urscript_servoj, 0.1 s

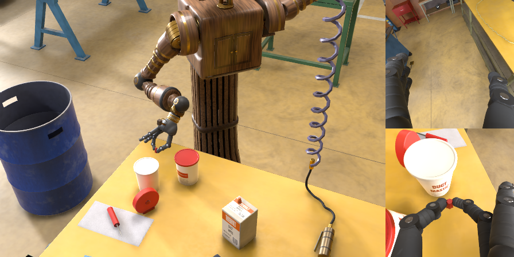R joints -29 30 135 159 93 -21, 350 -459 149, 34 -65 -68, -84 -54 10, 7, tips 0 -13 144, 23 85 142, 0 11 146, -23 84 143. L joints 38 106 112 -116 89 -57, 454 632 714, 60 62 -50, 53 -78 -33, 126, tips 0 76 145, 23 -74 147, 0 -74 147, -23 -74 147. Torso joints 922. Camera 1875 -726 1493, -75 22 -63, 31 95 -4
servoj([-0.4986, 0.5186, 2.3541, 2.7817, 1.6268, -0.3645]) # right
rq_move(242) # right
set_thumb([0.000, -0.013, 0.144]) # right
set_index([0.023, 0.085, 0.142]) # right
set_middle([0.000, 0.011, 0.146]) # right
set_ring([-0.023, 0.084, 0.143]) # right
servoj([0.6550, 1.8429, 1.9503, -2.0174, 1.5532, -0.9941]) # left
rq_move(0) # left
set_thumb([0.000, 0.076, 0.145]) # left
set_index([0.023, -0.074, 0.147]) # left
set_middle([0.000, -0.074, 0.147]) # left
set_ring([-0.023, -0.074, 0.147]) # left
set_torso([0.922])

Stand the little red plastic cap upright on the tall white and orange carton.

servoj([-0.3651, 0.4522, 2.3739, 2.7874, 1.6769, -0.5319]) # right
rq_move(255) # right
set_thumb([0.000, 0.004, 0.136]) # right
set_index([0.023, 0.089, 0.140]) # right
set_middle([0.000, -0.015, 0.131]) # right
set_ring([-0.023, 0.082, 0.144]) # right
servoj([0.6429, 1.8579, 1.9491, -2.0081, 1.5394, -0.9857]) # left
